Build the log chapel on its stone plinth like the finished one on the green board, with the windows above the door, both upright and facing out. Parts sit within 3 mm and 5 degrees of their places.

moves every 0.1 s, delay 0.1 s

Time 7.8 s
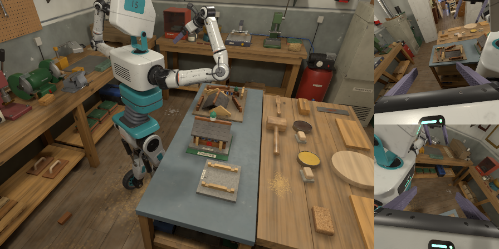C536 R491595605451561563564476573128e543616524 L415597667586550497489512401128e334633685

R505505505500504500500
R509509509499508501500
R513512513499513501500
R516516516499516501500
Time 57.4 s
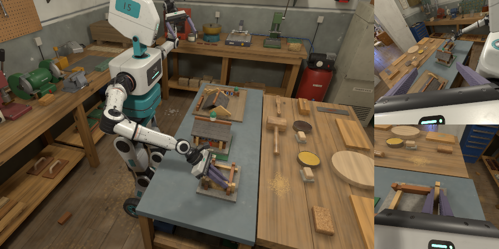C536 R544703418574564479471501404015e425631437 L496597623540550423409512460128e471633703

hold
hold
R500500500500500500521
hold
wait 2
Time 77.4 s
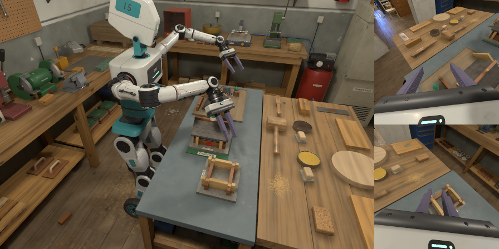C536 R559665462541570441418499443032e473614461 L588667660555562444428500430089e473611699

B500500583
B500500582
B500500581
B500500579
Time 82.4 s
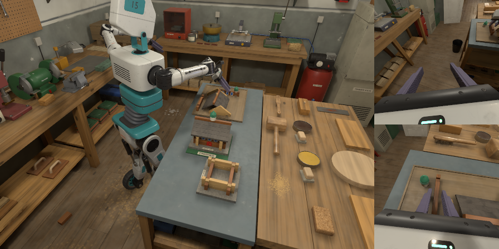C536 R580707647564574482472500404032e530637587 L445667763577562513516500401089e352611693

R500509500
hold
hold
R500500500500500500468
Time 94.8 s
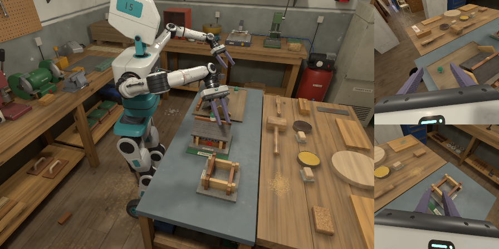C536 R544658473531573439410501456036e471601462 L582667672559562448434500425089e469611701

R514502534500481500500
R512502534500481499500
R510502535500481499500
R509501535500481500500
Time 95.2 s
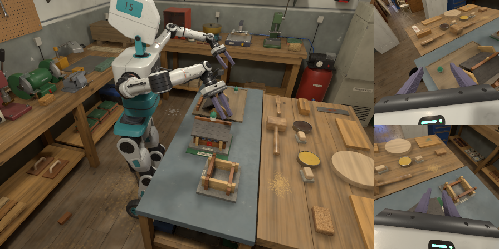C536 R550659488547572449426501433036e473601464 L582667672559562448434500425089e469611701

R508501535500481500496
R507501535500481499500
R505501536500481499500
R503502536500481500500
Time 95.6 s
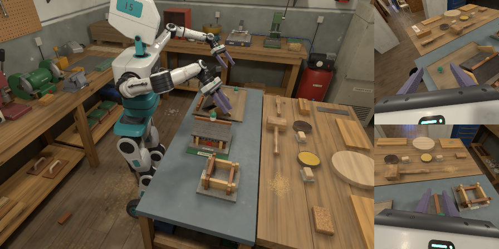C536 R554660504560572465449501414036e474602465 L582667672559562448434500425089e469611701

R502502537500481500495
R501501537500481500500e501500501
R499501537500481499500e501499502
R498501537500481499500e501501500
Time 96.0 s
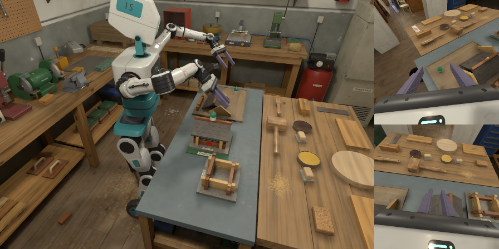C536 R555660521568572483475500403027e475602466 L582667672559562448434500425089e469611701

R496501537501481500500e502503501
R495501538501481500500e503503501
R493502538500481500500e504503502
R491502538500481499500e504503503
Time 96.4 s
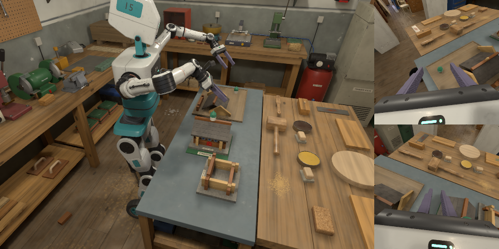C536 R553661537570571503504501400027e476603466 L582667672559562448434500425089e469611701

R490502538500481499500e504503503
R489501538500481500500e505503504
R487501538501481500500e505503504
R485501538501481500500
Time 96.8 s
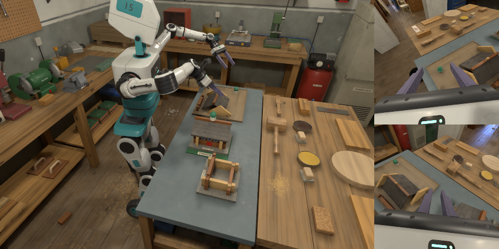C536 R548661556566571525536500407027e479604469 L582667672559562448434500425089e469611701

R484502538500481500500
R484502538500481500500
R484501538501481500500
R483501538501481500500e508502511
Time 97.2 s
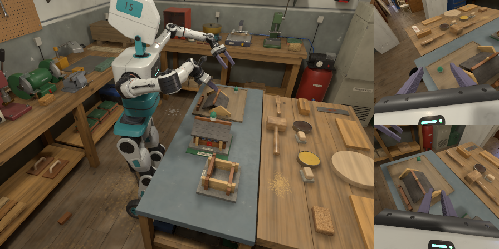C536 R542662571558571541558500419027e482605471 L582667672559562448434500425089e469611701

R483501538501481499500e509501513
R483501538501481499500
R482503537500481500500
R482510536500481500500
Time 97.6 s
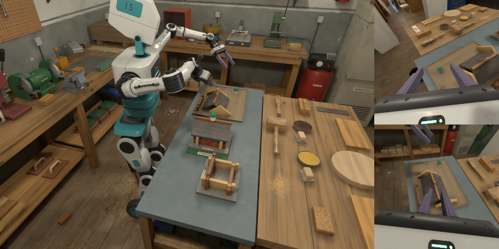C536 R534663588544570557579500439027e486607477 L582667672559562448434500425089e469611701

R482518536501482500500
R484530532501484500500
R487541526501486500500
R491547518501490499500e511527514
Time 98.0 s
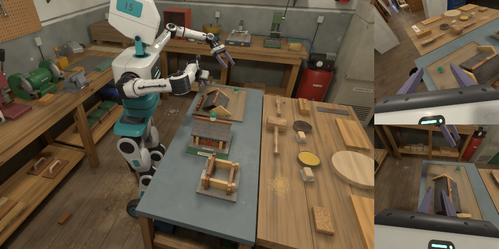C536 R526671603527570566593500462027e493614485 L582667672559562448434500425089e469611701

R495547511500494499500e508524511
R497540506500497500500e506521509
R498532502
R500522500
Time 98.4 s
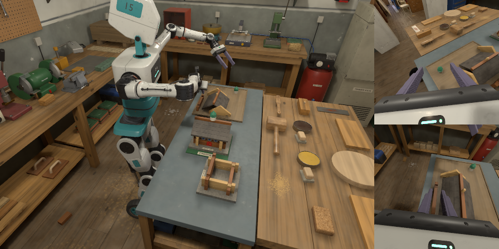C536 R523690609519569569596500473027e497626491 L582667672559562448434500425089e469611701

R500513500500500500500
R500505500
hold
hold
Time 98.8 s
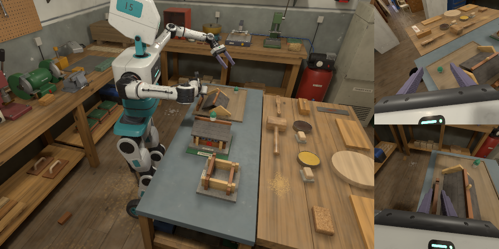C536 R523697609519569570596500473027e497630491 L582667672559562448434500425089e469611701

hold
R500500500
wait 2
R501504502
R501508504
R502515506
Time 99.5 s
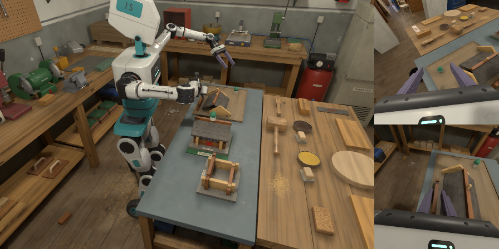C536 R523698610519569569596500473027e497630492 L582667672559562448434500425089e469611701

R502520507
R502521505
R501519502
R500514500
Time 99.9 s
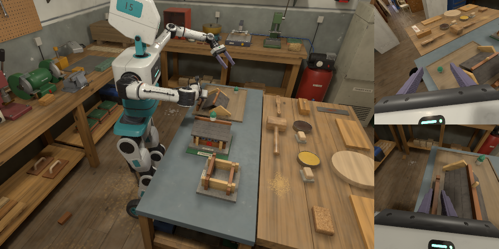C536 R524707612519569569596500473027e498636495 L582667672559562448434500425089e469611701

R500509499
hold
hold
R500500500
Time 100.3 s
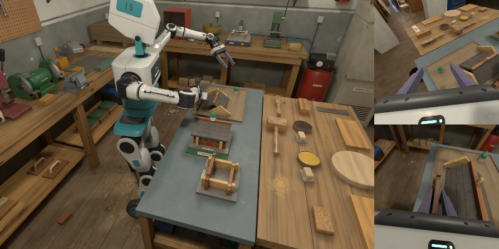C536 R524710612519569569596500473027e498639495 L582667672559562448434500425089e469611701

R500500500500500500473
hold
hold
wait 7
R500494500
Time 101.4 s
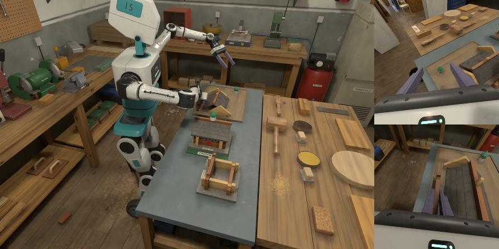C536 R524710612519569569596500473015e498639495 L582667672559562448434500425089e469611701

R500487500e501487501
R500475500
R500464500
R500454498500501500500
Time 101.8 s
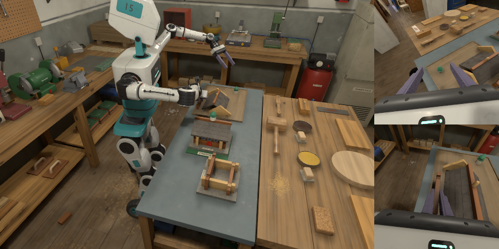C536 R524704612519569570596500473015e498634495 L582668672559562448434500425089e468612701

R500448497
R501446495500502500500e494468493
R502446492500504500500e492467491
R503448488500507500500e489468488
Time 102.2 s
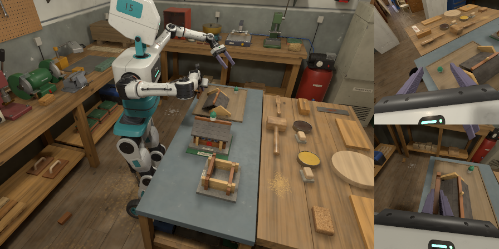C536 R525682611521569569596500471015e496621492 L582667672559562448434500425089e468611701

R505450483500509500500e487471486
R507456475500512500500e484473483
R509464469500516500500e481474480
R509477465500518500500e481479480
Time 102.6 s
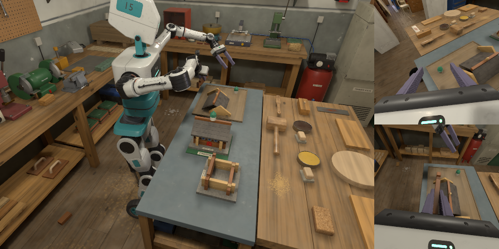C536 R527660603531569565591500458015e491608485 L582667672559562448434500425089e469611701

R509488463500518500500e482484481
R510495463500519500500e484488483
R510498463500519500500e485490485
R509498462500519500500
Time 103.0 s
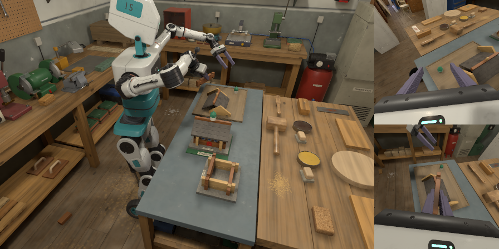C536 R531653587548569555575500434015e483601477 L582667672559562448434500425089e469611701

R508498462500519500500
R508498462500519500500
R509498461499519501500
R509498461499519501500e489492493
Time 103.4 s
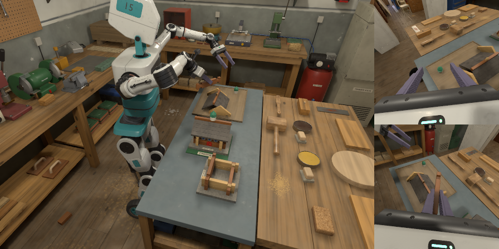C536 R535652570561569539553500415015e477598471 L582667672559562448434500425089e469611701

R508498462500519500500e489492494
R507497462500519500500e490494494
R507498461499519500500e492496495
R507498461499519500500e493496496
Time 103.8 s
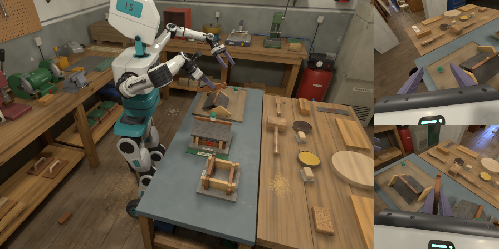C536 R538651553570569520527501404015e472596467 L582667672559562448434500425089e469611701

R507498461500519500500e494496496
R506497461500519500500e494496497
R506498461500519500500
R506498461500519500500
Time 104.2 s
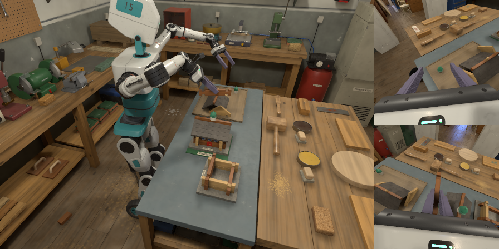C536 R541650535572569499498501400015e469594465 L582667672559562448434500425089e469611701

R506497462499519500500
R505498462499519500500
R504498462500518500500e497497500
R504497461500518500500
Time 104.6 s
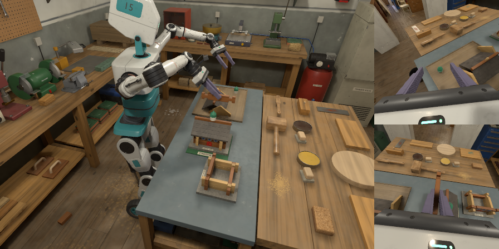C536 R544649518569569478470500405015e468594464 L582667672559562448434500425089e469611701

R504497461500519500500
R505498462499519500500
R504498462499519500500
R504497462500519500500
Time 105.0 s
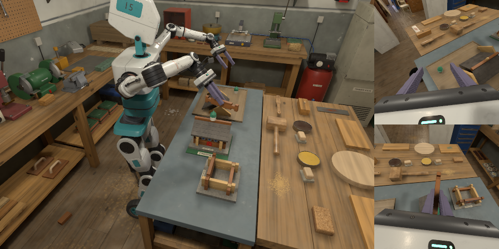C536 R546648501560569460444500417015e467594464 L582667672559562448434500425089e469611701

R503498462500519500500e502499503
R503498463499519500500e502498504
R503497463499518499500e504501503
R503497463500518500500e505502502
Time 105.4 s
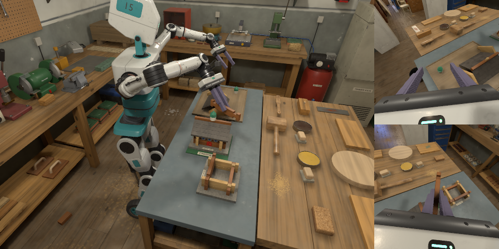C536 R547647484546569444422500437015e468594465 L582667672559562448434500425089e468611701

R503498463500519500500
R502498464499519500500
R502497464499518500500
R503497464500518499500
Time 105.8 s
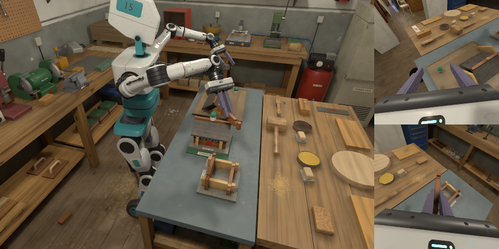C536 R549647468527569433408500462015e471595466 L582667672559562448434500425089e469611701

R502497464500519499500
R502498465499518500500
R503500465499518500500
R503508465499518500500
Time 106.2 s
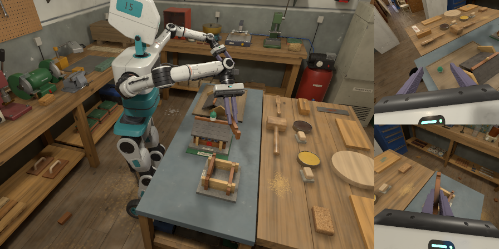C536 R550645452507570429401500489015e476598469 L582667672559562448434500425089e469611701

R502517466499518500500
R502530471499515499500
R502542476499512499500
R502550482499509500500
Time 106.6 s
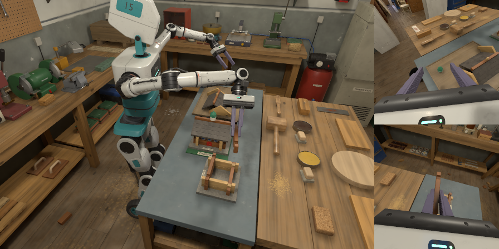C536 R551653437488569429401500516015e484606475 L582667672559562448434500425089e469611701

R502552488500507500500
R501551493500504499500
R501548496500502499500
R500540497
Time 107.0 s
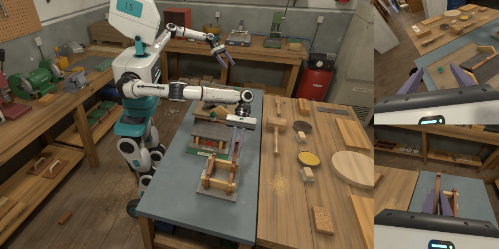C536 R551676431480569430404500528015e490620477 L582667672559562448434500425089e469611701

R500532499
R500521500
R500512500
R501505500
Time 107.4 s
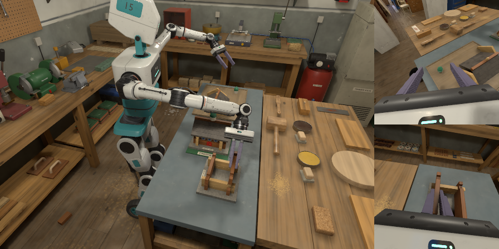C536 R551690431480569430404500528015e491628477 L582667672559562448434500425089e469611701

hold
R500500501
hold
hold
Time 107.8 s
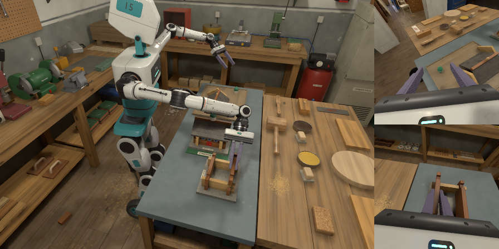C536 R551692431480569431404500528015e492629477 L582667672559562448434500425089e469611701

hold
R499503499500501500500
R498506499
R498510500
R499511500500500499500
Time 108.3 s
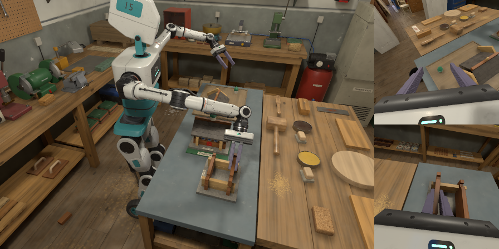C536 R551693431479569431404500529015e492629478 L582667672559562448434500425089e469611701

R500510500
R500508500
R500507500
R500506500
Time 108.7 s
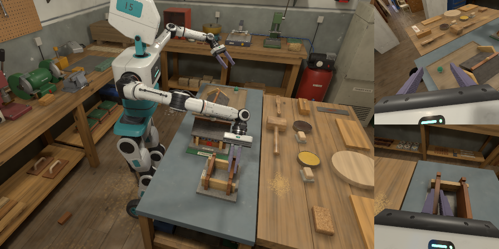C536 R551697430480569431404501529015e491631477 L582667672559562448434500425089e469611701

hold
hold
hold
R500500500500500500521
hold
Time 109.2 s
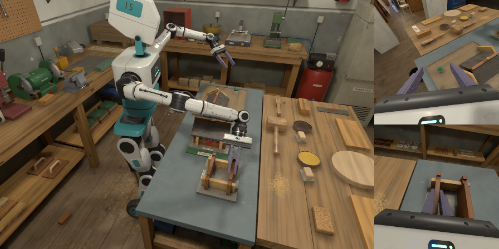C536 R551699430480569431404501529015e492632477 L582667672559562448434500425089e469611701

hold
hold
hold
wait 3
R500494500500500500496
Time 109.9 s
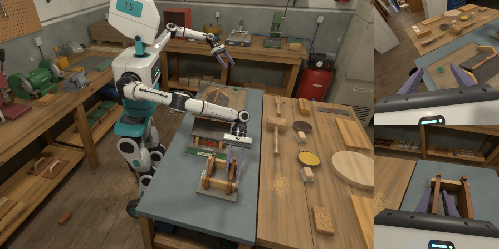C536 R551699430480569431404501529036e492632477 L582667672559562448434500425089e469611701

R500486500
R500474503500499500500
R500465508500498500500e494474495
R501462520500494500500
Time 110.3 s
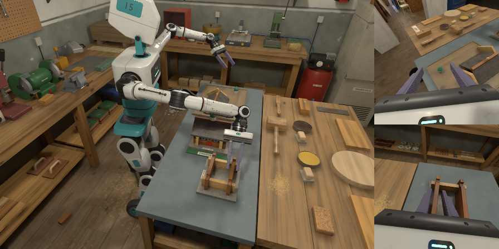C536 R551691431481569430404501528032e491628476 L582667672559562448434500425089e469611701

R503464534500489500500
R503471544500486501500
R503478549500485501500
R504484552501484500500
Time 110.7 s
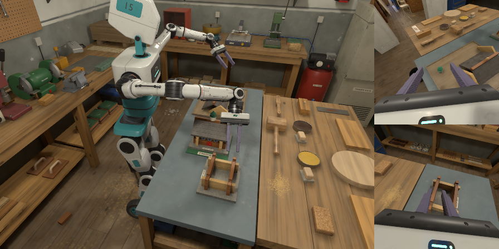C536 R552676447493569428401501510032e487615473 L581667672559562448434500425089e469611701

R504487553501483500500
R504488554500483501500
R505488555500483501500e502485514
R505488555501483500500e503485516
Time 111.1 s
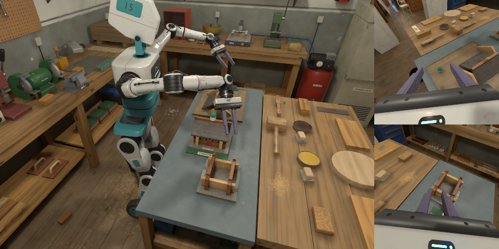C536 R553670471512569429401501484032e485608475 L582667672559562448434500425089e469611701

R504488554501483500500
R503488554500483501500
R504488555500483501500
R504489555500483500500
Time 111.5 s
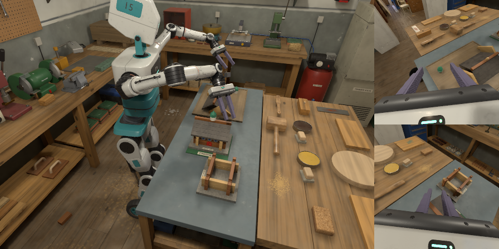C536 R555664495530569434409501459032e487602482 L582667672559562448434500425089e469611701

R504488555501483500500
R503488555501483500500
R503488555500483500500e502490524
R503488556500483500500e502490526
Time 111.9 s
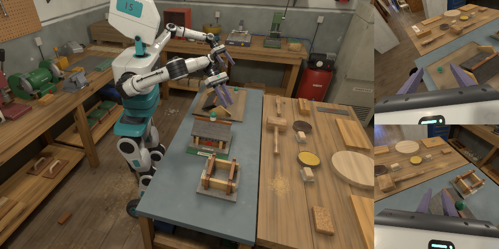C536 R557659523548569446425501434032e489597494 L582667672559562448434500425089e469611701

R503488556500483500500
R503488556501483500500
R503489556501483500500
R503494557500483500500
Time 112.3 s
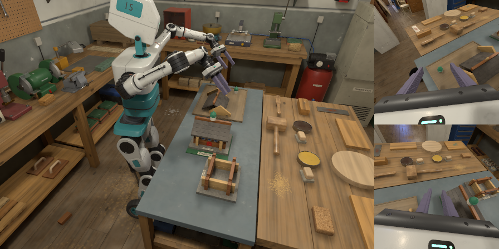C536 R558654544559569458442501419032e489595503 L582667672559562448434500425089e469611701

R502502555500483500500
R502518549500484500500
R502532541500487500500
R501544531500491500500
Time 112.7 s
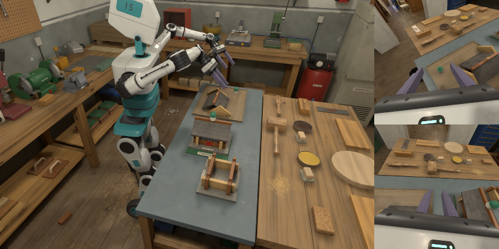C536 R558658567567569473463500407032e491597513 L581667672559562448434500425089e469611701

R501549522501493500500
R500551513501495500500e508521510
R500549507
R500541505500499500500
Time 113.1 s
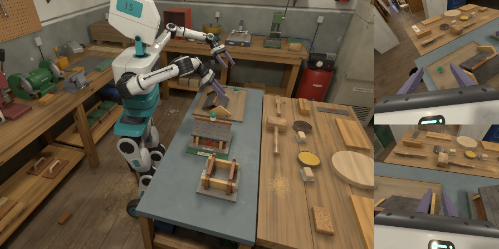C536 R559680576569570480471500404032e495607520 L582667672559562448434500425089e469611701

R500532502500499500500
R500521500
R500513500
R500506500
